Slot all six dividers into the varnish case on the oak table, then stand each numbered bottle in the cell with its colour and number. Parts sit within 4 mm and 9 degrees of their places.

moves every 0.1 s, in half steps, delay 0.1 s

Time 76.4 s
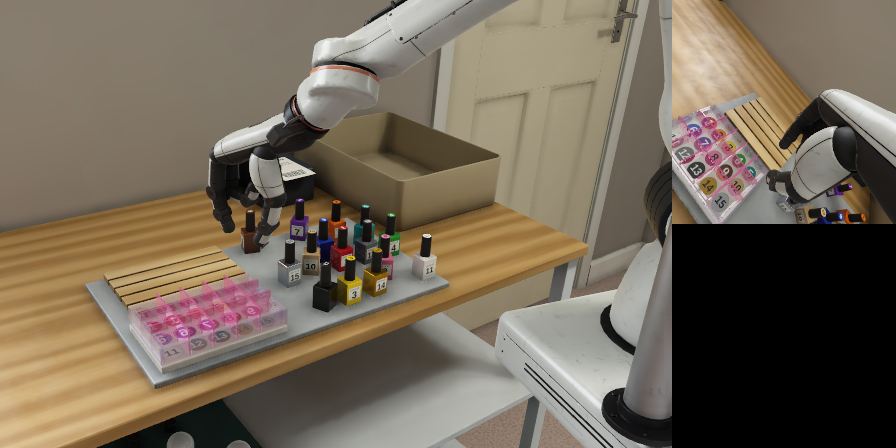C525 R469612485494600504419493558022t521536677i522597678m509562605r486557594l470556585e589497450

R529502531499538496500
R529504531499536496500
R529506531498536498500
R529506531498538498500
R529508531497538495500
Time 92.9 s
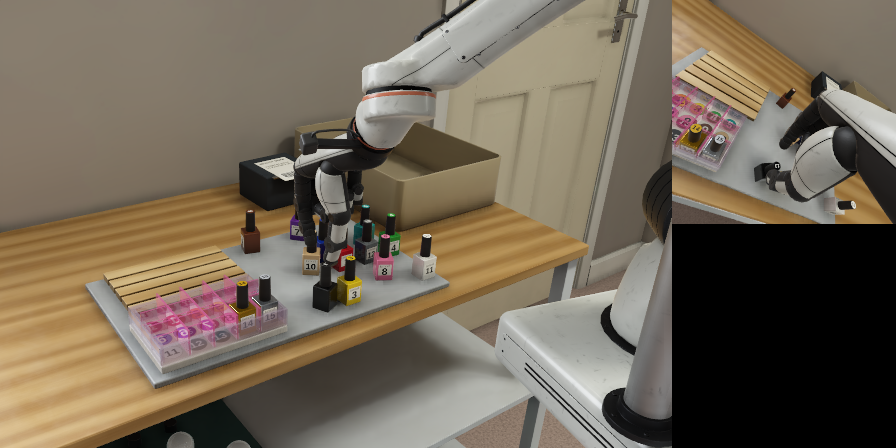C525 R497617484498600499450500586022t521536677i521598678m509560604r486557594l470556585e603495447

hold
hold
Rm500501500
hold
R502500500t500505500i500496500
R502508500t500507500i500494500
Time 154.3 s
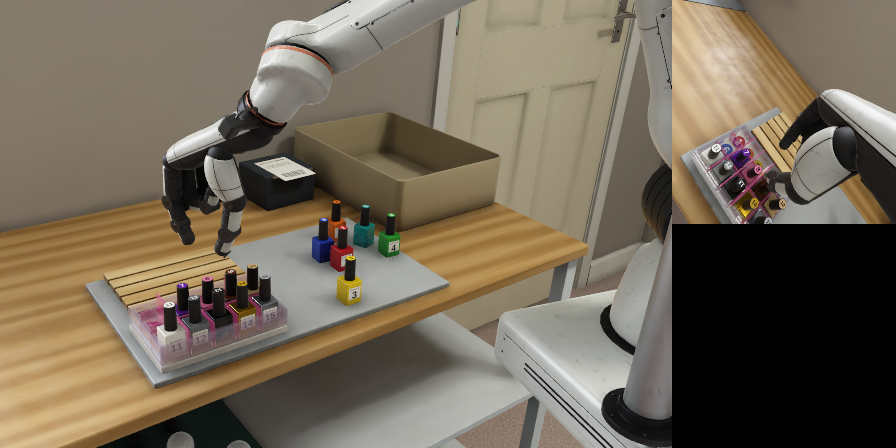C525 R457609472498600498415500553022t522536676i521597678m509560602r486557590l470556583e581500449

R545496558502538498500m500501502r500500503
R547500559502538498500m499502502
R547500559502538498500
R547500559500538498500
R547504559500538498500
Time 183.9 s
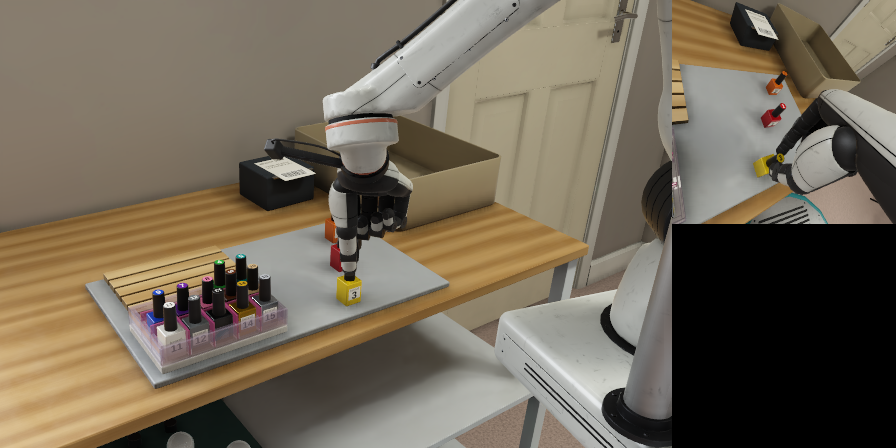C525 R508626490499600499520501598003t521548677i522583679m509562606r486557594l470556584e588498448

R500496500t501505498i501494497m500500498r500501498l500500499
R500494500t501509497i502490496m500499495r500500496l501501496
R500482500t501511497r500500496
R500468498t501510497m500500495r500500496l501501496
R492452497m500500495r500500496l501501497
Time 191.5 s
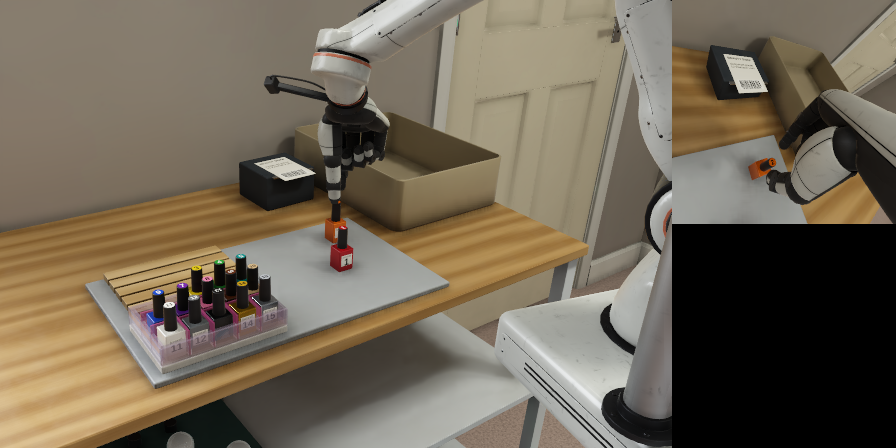C525 R503619544499600500519501598022t521536676i522597678m509562605r486557594l470555584e579503465

R500506500t500504501i499495500
R500516500t500504500i499494500
R502524498t500506500i500494500
R502524498t500506500i501493500
R502520498i501493500
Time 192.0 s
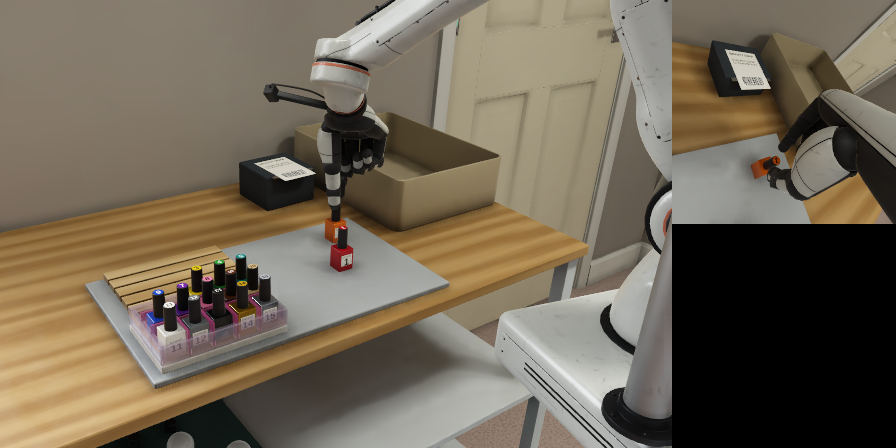C525 R503623544499600500519501598014t521541677i521591679m509562605r486557594l470555585e578504466

R502514498t500505500i501493500
R502508498t500505500i501494500
R502504500t500505500i500494500
Rt500505500i500493500
Rt500503499i500496499
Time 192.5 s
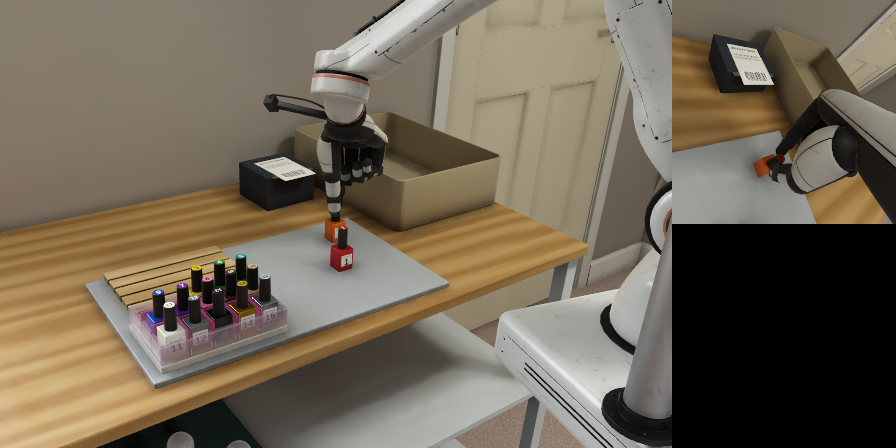C525 R503626544499600500519501598003t521548677i522582679m509562605r486557594l470555585e576505467

R502500498t501507498i502492497m500500497r500501498l501501498
Rt501510496i502489495m500499495r500500496l501501496
R502498498t501511497r500500496
R502492498t501510497m500500495r500500496l501501496
R500478498m500500495r500500496l501501496
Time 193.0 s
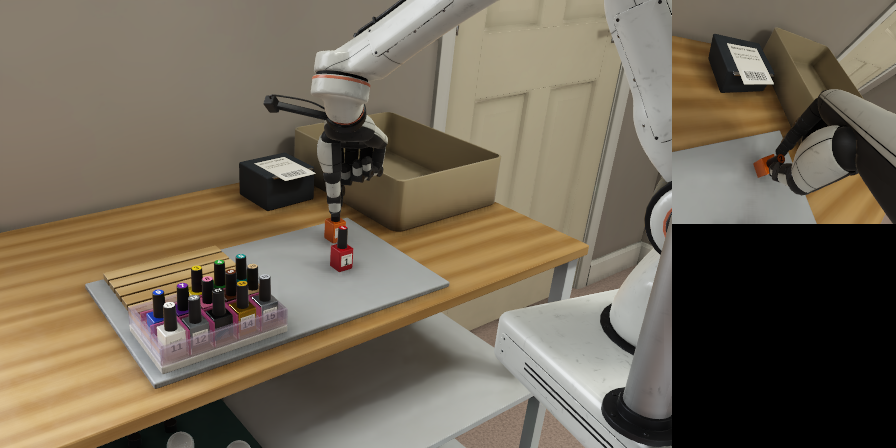C525 R503626544499600500519501598001t521548677i523581678m509561601r486557590l470556581e576505467

R499464494r500500496
R489450480m500500496r500501496l500501497
R476442463m500500496r500501496l500501497
R461442445
R451448431m500500496r499501496l500501497
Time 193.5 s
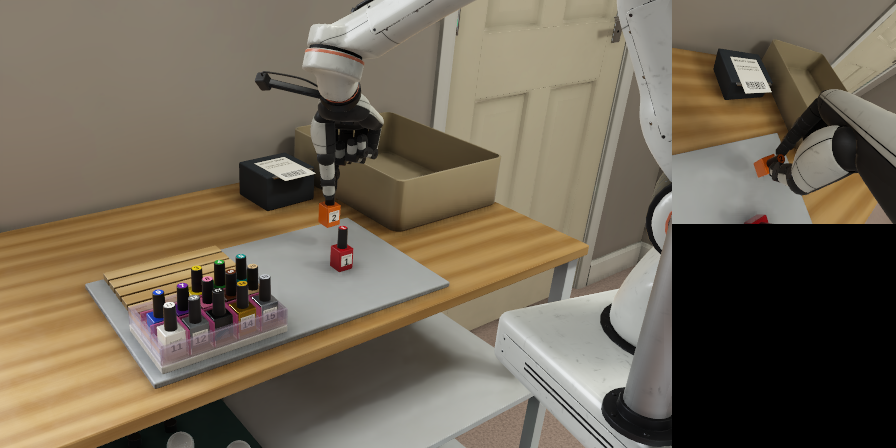C525 R499615539498600500519500598002t521548677i523581678m509562594r486558584l470558575e579503463

R444456422500502500500
R441462419m500501497r499502498
R438470414
R438476414m500502498r500502499l500501499
R438478414
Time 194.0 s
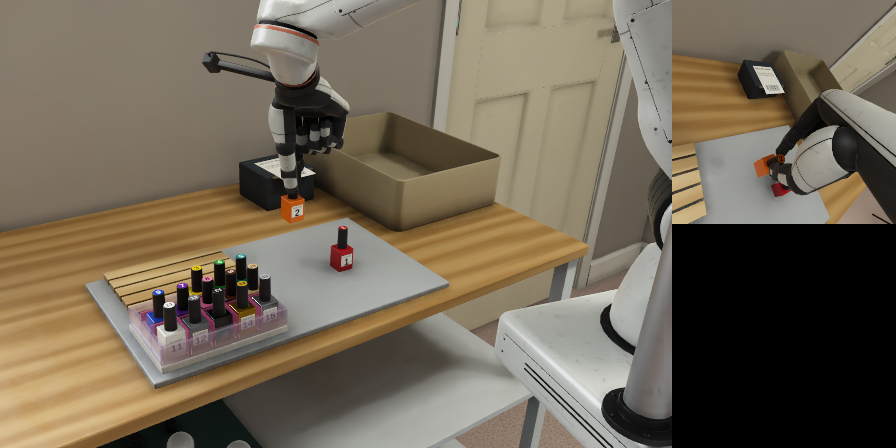C525 R482605517499600501520499598002t521548677i523581678m509563590r486560580l469559573e575503457

R438480414
R438486414
R436488412498502502500
R438490412
R436492412
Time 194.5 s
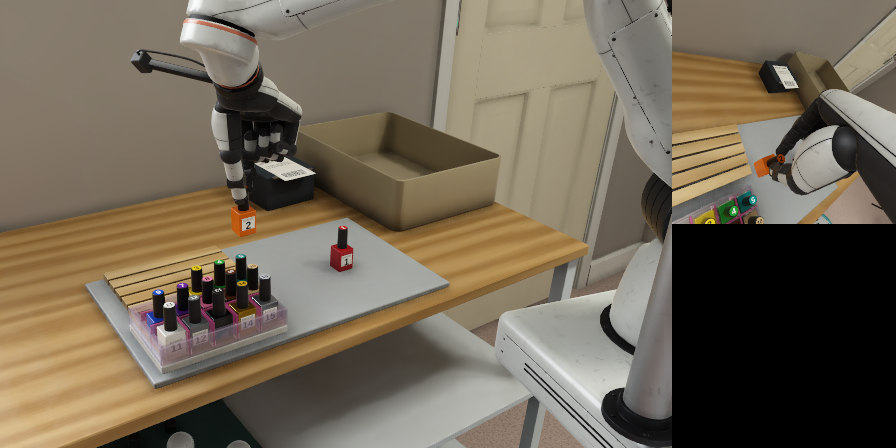C525 R464600494498600500522500598003t521548677i523581678m509564589r486560580l469560572e564509451

R438496414
R438500414
R444510423500500502500
R452524435
R473538459
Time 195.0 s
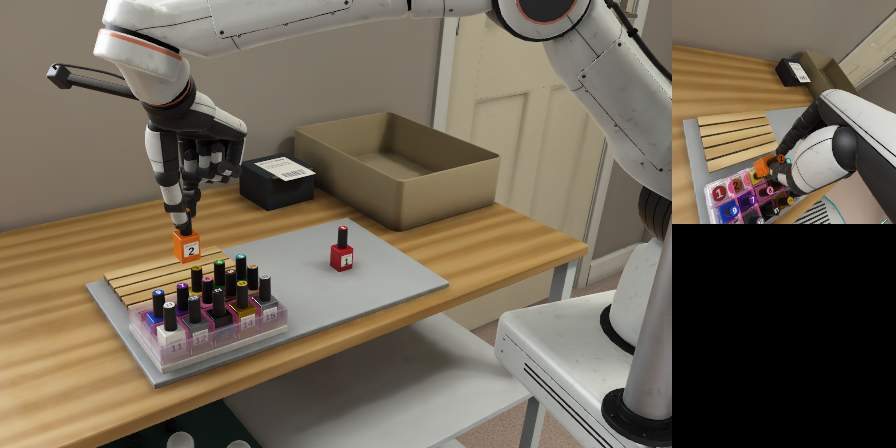C525 R448601471498600501522499598003t521548677i523581678m509564589r486560580l469560572e550520443

R489546482
R499540496498500502500
R502530500
R504514503
hold
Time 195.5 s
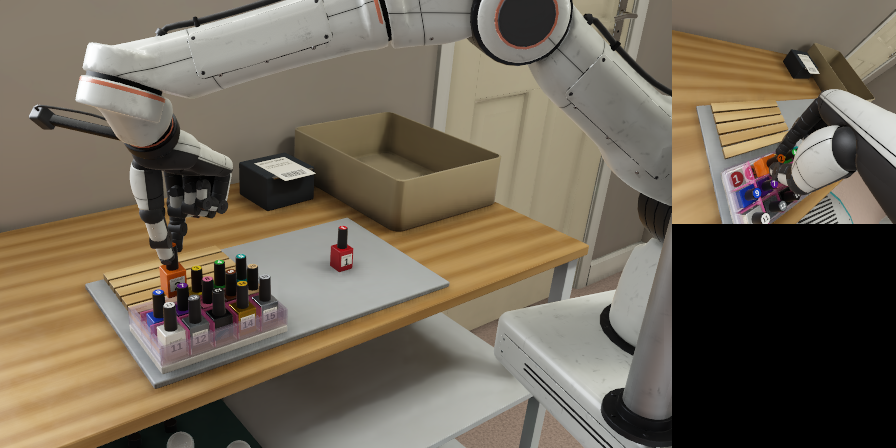C525 R445612467498600500522500598003t521548677i523581678m509564589r486560580l469560572e545526440

R502496500
hold
hold
R502500502498500500500
R499504504496498499500
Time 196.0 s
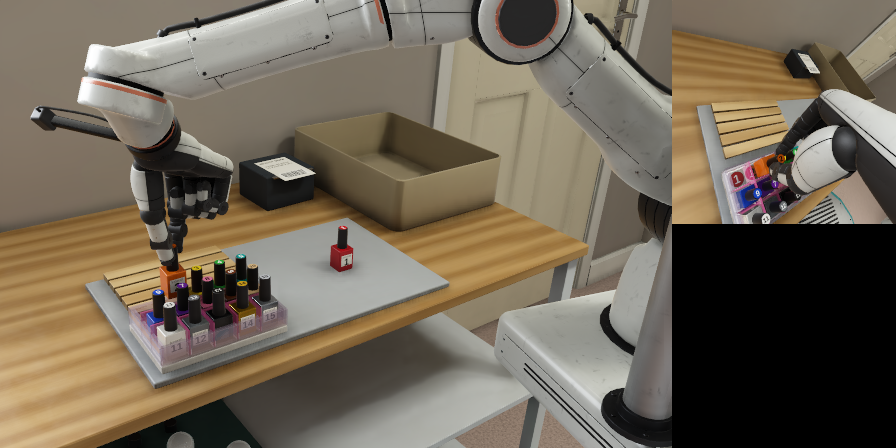C525 R445612467498600500522501598003t521548677i523581678m509564589r486560580l469560572e545525441

R500512502
R502518500
R504526501
R504530501
R502530500
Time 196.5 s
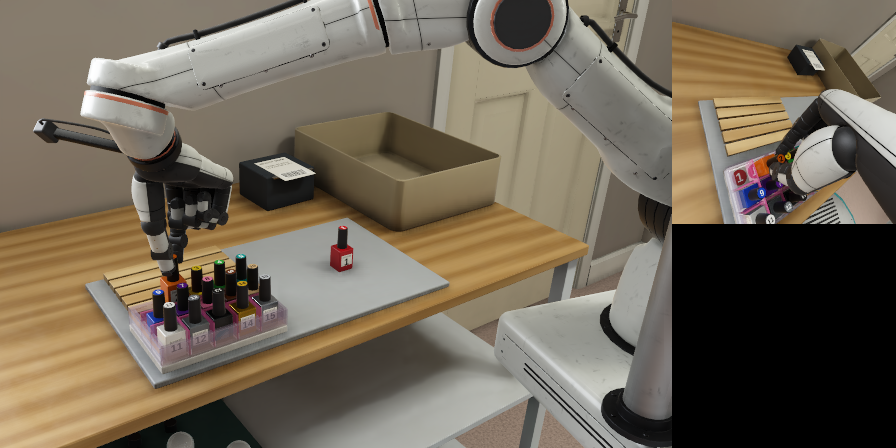C525 R445617468498600498521502598003t521548677i523581678m509564589r486560580l469560572e544526441

R502526500
R502520500
R502512500
R502506500
hold
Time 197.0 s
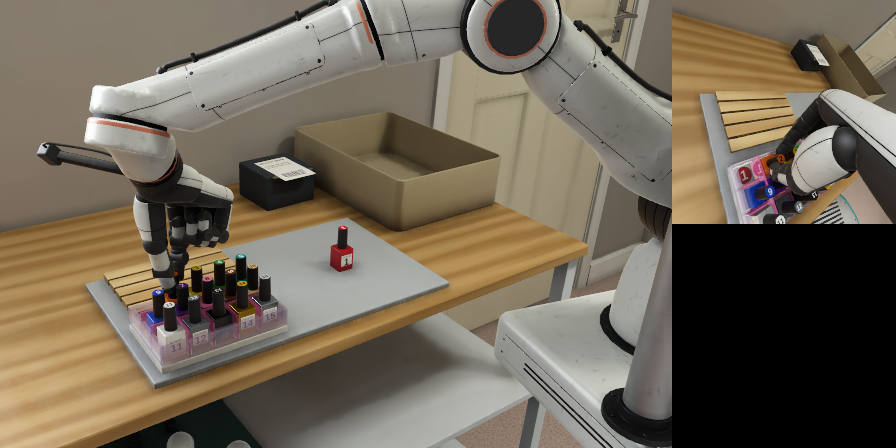C525 R445623468498600498521502598003t521548677i523581678m509564589r486560580l469560572e543528441

hold
Rt501508498i501493498
R502500498t500503499i500498499
Rt500499500i500501500
R502498500t500498500i500501500
Rt500498500i500501500
R502494500t500498500i499502500
R502482500t500495500i499507500m500499502r500499502l500499502
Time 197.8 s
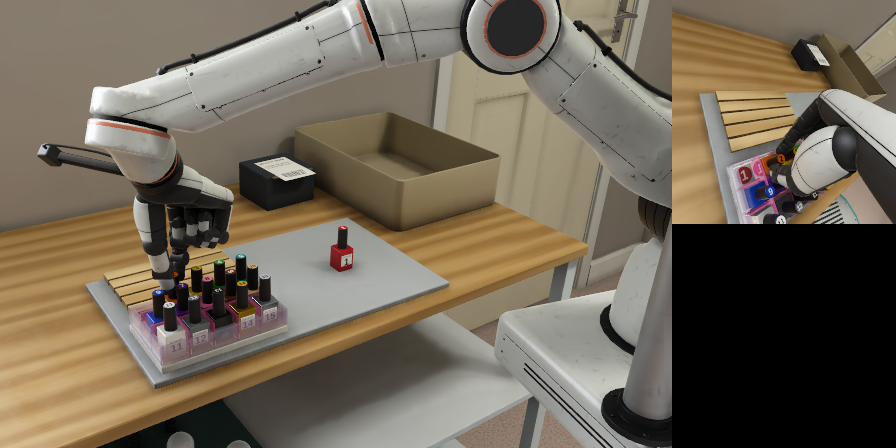C525 R445623468498600498521502598006t521546677i523583678m509564589r486560580l469560572e543528441

R502468500t501490500i499513500m500501505r500498506l500500504
R511466508t500491500i499512500m500500507r500498505l500498505
R523472518m500496508r500498509l501497508
R541482533t500498500m500498509l501498505
R557490546r500499506l500500504
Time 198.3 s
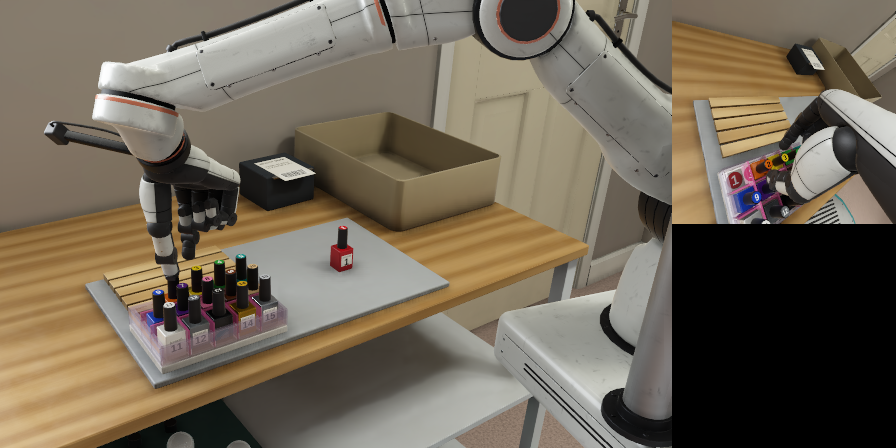C525 R448617470498600498521502598021t521536677i521596678m509562598r486557588l469557580e546524442

R571496559m499501505l500500502
R580498564r500500503
R584498567m500500503l501499501
R586496567502500498500l501499501
R586496567m500500501l501499501
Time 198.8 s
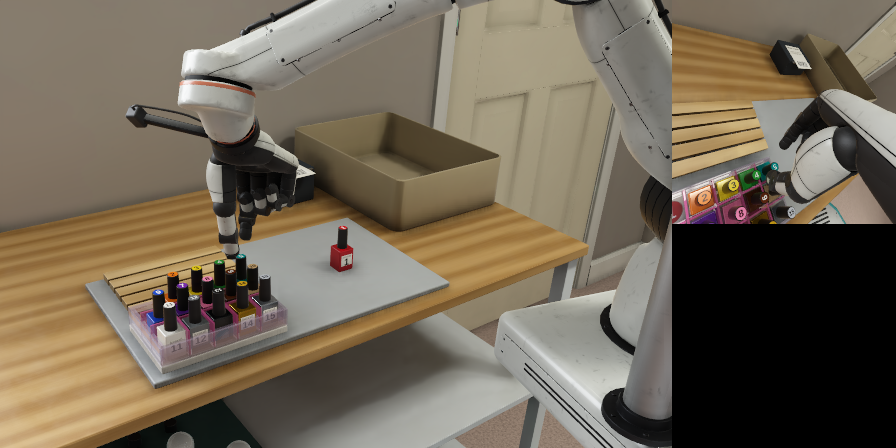C525 R468616487497600498521503598023t521536677i521597678m509562605r486557594l469556583e561511448

R586498567l501499501
R584500567502500498500
R584500569l500500501
R582500567
R579500562502500498500
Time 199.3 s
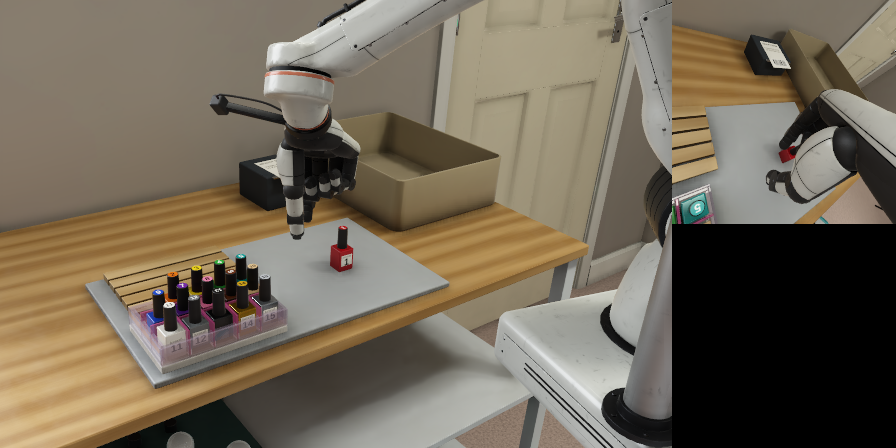C525 R490616505498600498520502598022t521536677i521597678m509562605r486557594l470555584e577502452

R566502552
R553502544
R534506528
R520508516
R509506506
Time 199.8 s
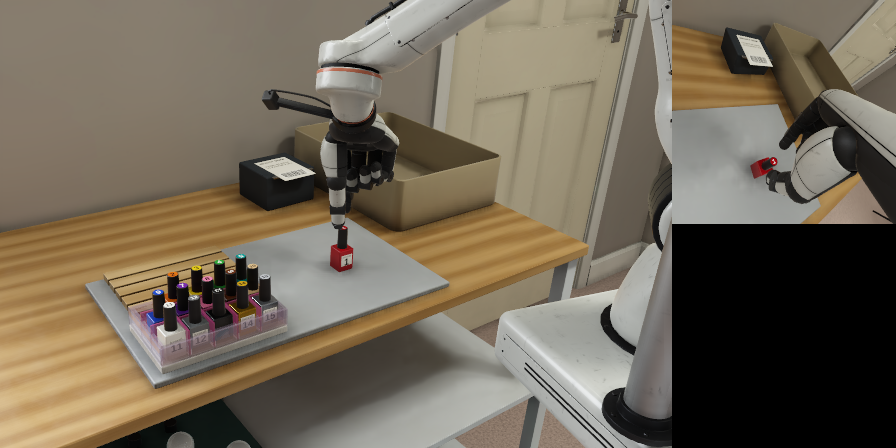C525 R505618517498600499520501598022t521536677i521597678m509562605r486557594l470555585e587498454

hold
hold
hold
R502508500t500505500i500494500
R502518500
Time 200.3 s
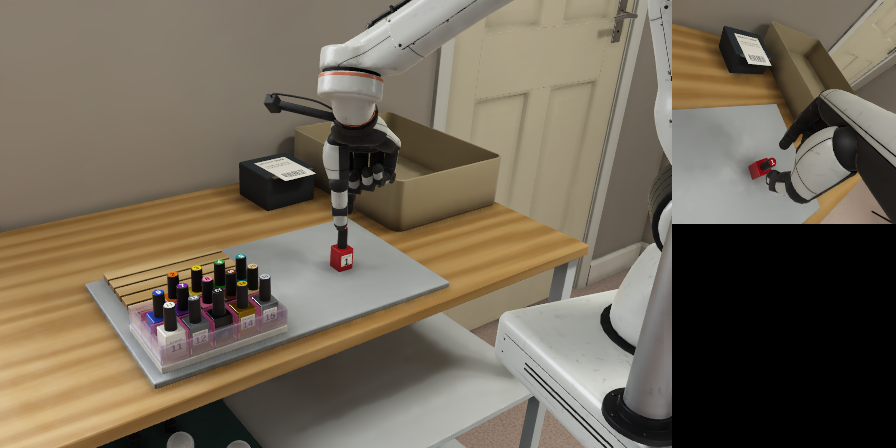C525 R505619517499600500520501598022t521536677i521597678m509562605r486557594l470555585e587498454

R502524500t500505500i500494500
R502524498t500505500i500493500
R502520498t500504500i500493500
R502516500t500504500i501493500
R502508500t500504500i501493500
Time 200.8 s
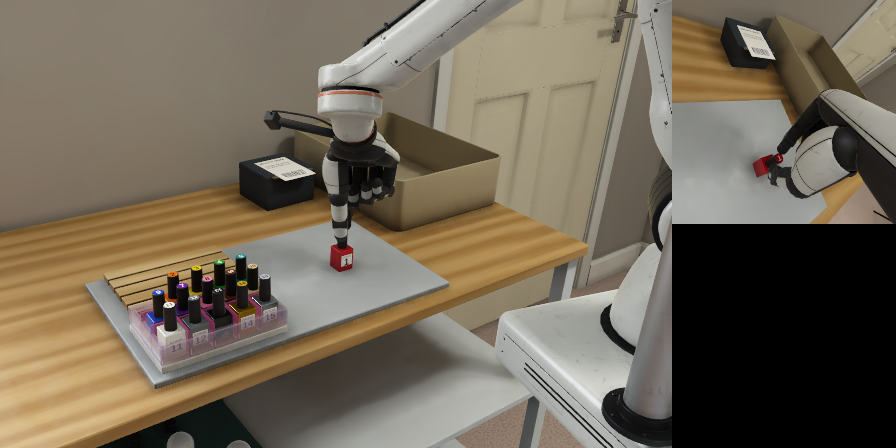C525 R505625517499600499520501598009t522544677i522586679m509562605r486557594l470555585e583500456

R502504500t500505500i501493500
Rt500505500i501493500
Rt500501500i500497499
Rt500504498i501493497m500500499r500500498l500500499
Rt501508497i502490496m500500495r500500496l501500496
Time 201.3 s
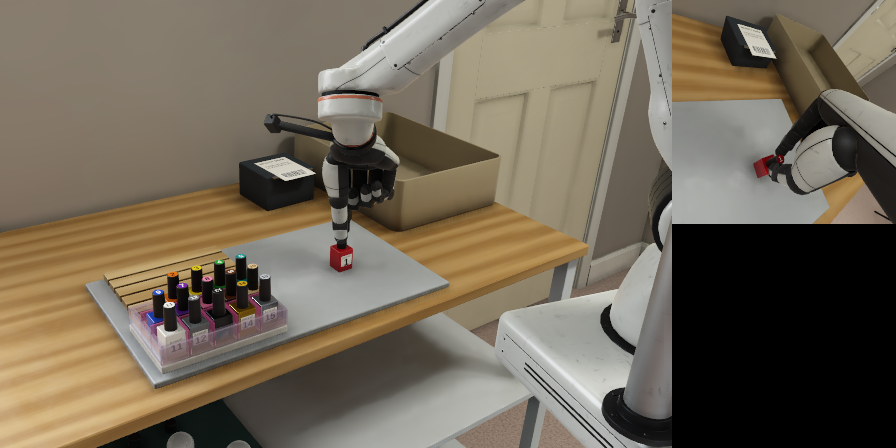C525 R505626517499600500520501598003t521547677i523581679m509562605r486557594l470555585e583500456

R502498498t501511496i502489496r500500496l501501496
R502492500t501511497i501490497m500500495r500500496l501501496
R500480498m500500496r500500496l501501496
R499466496m500500496r500500496
R488452488m500500496r500501496l500501497
